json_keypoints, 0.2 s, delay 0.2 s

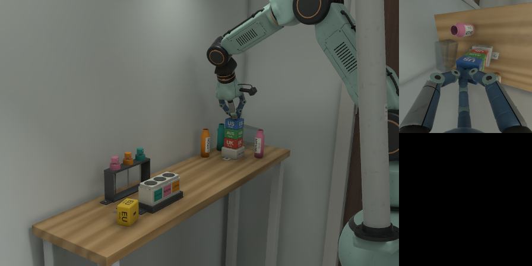R 547 -69 149, 12 -43 -89, 31 87 -38, 0, tips 0 -12 148, 4 -1 143, -7 -2 144. Camera -473 1055 480, 70 -66 -25, -68 -73 3
{"arm": {"points": [532.3, -17.3, 255.9, 543.8, -77.5, 152.3, 550.0, -60.1, 144.7], "thumb": [0.0, -11.8, 148.1], "index": [3.6, -1.4, 143.5], "middle": [-7.1, -1.5, 144.4]}}

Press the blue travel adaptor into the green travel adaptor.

{"arm": {"points": [530.1, -6.6, 280.9, 539.3, -69.5, 177.9, 549.4, -41.3, 166.6], "thumb": [0.0, -5.8, 145.6], "index": [9.9, 15.0, 149.3], "middle": [-2.4, 14.5, 147.2]}}
